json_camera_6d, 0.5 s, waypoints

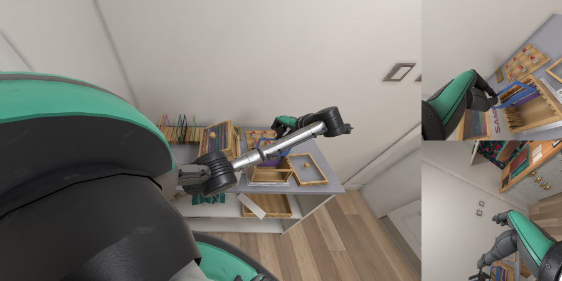R 566 119 42, -24 -72 65, 92 5 39, 96, tips 15 -12 123, 21 106 124, 4 106 125, -13 107 122, -28 104 102. L 266 -9 617, -27 61 74, 6 78 -62, 0, tips 16 -39 124, 17 -51 125, 6 -44 67, -10 -41 59, -21 -39 54. Base. Head 45 46. Camera 669, 0 -69 -72
{"right": {"position": [0.566, 0.119, 0.042], "rotation": [0.314, -0.689, -0.653, 0.919, 0.047, 0.392], "gripper": 0.096, "thumb": [0.015, -0.012, 0.123], "index": [0.021, 0.106, 0.124], "middle": [0.004, 0.106, 0.125], "ring": [-0.013, 0.107, 0.122], "little": [-0.028, 0.104, 0.102]}, "left": {"position": [0.266, -0.009, 0.617], "rotation": [0.961, 0.127, 0.246, 0.055, 0.781, -0.622], "gripper": 0.000, "thumb": [0.016, -0.039, 0.124], "index": [0.017, -0.051, 0.125], "middle": [0.006, -0.044, 0.067], "ring": [-0.010, -0.041, 0.059], "little": [-0.021, -0.039, 0.054]}, "base": [0.000, 0.000, 0.000], "head": [0.786, 0.809]}

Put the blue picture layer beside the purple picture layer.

{"right": {"position": [0.566, 0.119, 0.042], "rotation": [0.314, -0.689, -0.653, 0.919, 0.047, 0.392], "gripper": 0.096, "thumb": [0.015, -0.012, 0.123], "index": [0.021, 0.106, 0.124], "middle": [0.004, 0.106, 0.125], "ring": [-0.013, 0.107, 0.122], "little": [-0.028, 0.104, 0.102]}, "left": {"position": [0.267, -0.002, 0.624], "rotation": [0.962, 0.121, 0.246, 0.067, 0.766, -0.639], "gripper": 0.000, "thumb": [0.017, -0.045, 0.122], "index": [0.017, -0.049, 0.124], "middle": [0.006, -0.044, 0.066], "ring": [-0.010, -0.041, 0.060], "little": [-0.020, -0.039, 0.054]}, "base": [0.000, 0.000, 0.000], "head": [0.785, 0.808]}
